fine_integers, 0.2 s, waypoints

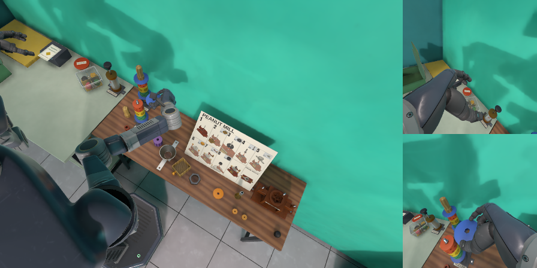R 578 50 320, -3 73 -69, 100 4 0, 37, tips 15 11 124, 15 81 125, 6 45 63, -10 43 56, -22 42 51. L 421 544 486, 69 -33 -64, -43 -90 -1, 81, tips 15 1 124, 24 -95 126, 6 -95 126, -10 -40 66, -21 -39 59. Base. Camera 115 -370 1245, 41 14 -90, 50 -86 9
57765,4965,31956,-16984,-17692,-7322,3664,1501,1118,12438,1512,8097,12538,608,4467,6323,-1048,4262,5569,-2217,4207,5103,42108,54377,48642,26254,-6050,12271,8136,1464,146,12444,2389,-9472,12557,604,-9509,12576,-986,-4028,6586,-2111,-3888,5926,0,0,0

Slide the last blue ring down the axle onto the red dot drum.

56098,9112,31488,-17428,-17373,-7494,2145,1531,2485,12258,1604,6785,12368,609,4469,6314,-1021,4245,5566,-2176,4212,5118,42082,54410,48665,26250,-6050,12278,8137,1520,118,12444,2385,-9505,12536,600,-9527,12576,-1004,-4002,6579,-2077,-3892,5925,2,-10,2
